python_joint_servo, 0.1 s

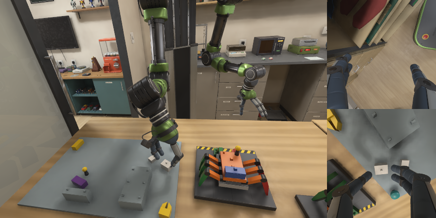R joints 32 4 107 31 -88 129, 478 -406 905, -3 -1 -100, -91 -41 4, 42, tips 0 -30 146, 12 29 147, -12 29 147. L joints 0 -25 117 0 -107 0, 330 221 798, 42 0 -91, -91 0 -42, 126, tips 0 75 145, 12 -74 147, -12 -74 147. Torso joints 672. Base. Camera 841 -559 1312, -80 35 -48, 44 89 -8
right.servo_j([0.554, 0.077, 1.862, 0.533, -1.531, 2.260])
right.gripper.move(0.042)
right.move_thumb(0.000, -0.030, 0.146)
right.move_index(0.012, 0.029, 0.147)
right.move_middle(-0.012, 0.029, 0.147)
left.servo_j([0.001, -0.434, 2.035, 0.001, -1.867, 0.001])
left.gripper.move(0.126)
left.move_thumb(0.000, 0.075, 0.145)
left.move_index(0.012, -0.074, 0.147)
left.move_middle(-0.012, -0.074, 0.147)
torso.move(0.672)
base.move(0.000, 0.000, 0.000)

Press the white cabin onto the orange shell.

right.servo_j([0.552, 0.063, 1.817, 0.534, -1.479, 2.231])
right.gripper.move(0.034)
right.move_thumb(0.000, -0.025, 0.146)
right.move_index(0.012, 0.025, 0.147)
right.move_middle(-0.012, 0.024, 0.147)
